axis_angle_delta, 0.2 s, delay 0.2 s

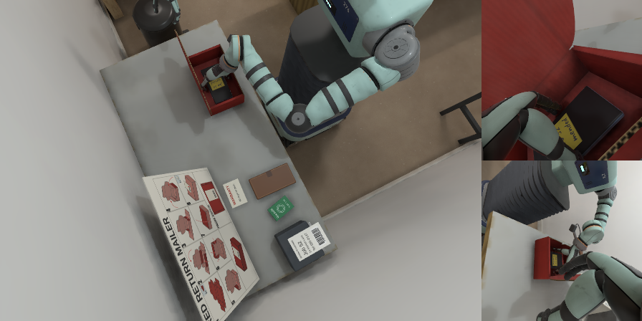R 602 -269 964, 33 23 -92, -59 81 -1, 63, tips 13 2 104, 18 77 105, 3 77 105. L 536 -51 815, 0 0 -100, -100 4 0, 81, tips 13 9 104, 18 -88 105, 3 -89 105. Base. Camera 660 413 1772, -8 -16 -98, -90 44 0

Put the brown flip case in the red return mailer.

right position: 0.0 0.0 0.0; rotation: -1.00 -0.08 -0.01 0.1; gripper: 6.2; thumb: 0.0 0.0 0.0; index: 0.0 0.0 0.0; middle: 0.0 0.0 0.0
left position: -0.1 1.5 5.5; rotation: 0.02 0.01 -1.00 3.2; thumb: 0.0 0.1 0.0; index: 0.0 0.1 0.0; middle: 0.0 -0.1 0.0
base: 0.0 0.0 0.0
